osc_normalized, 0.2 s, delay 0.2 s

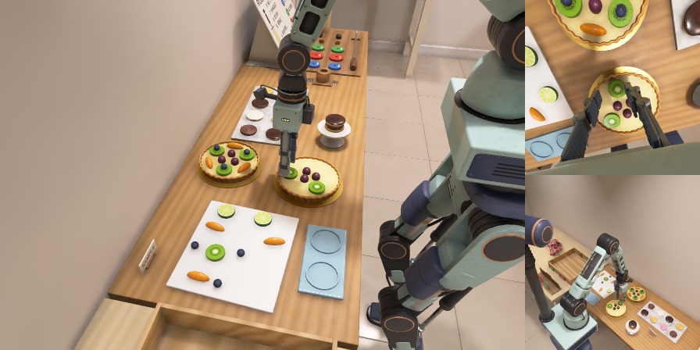R 438 26 70, 0 0 -100, -8 -100 0, 47. Base. Camera 336 775 678, 16 -74 -65, -97 -22 1

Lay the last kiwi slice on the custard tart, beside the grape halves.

[0.092, 0.231, 0.014, 0.000, 0.000, 0.000, 0.22, 0.000, 0.000, 0.000]
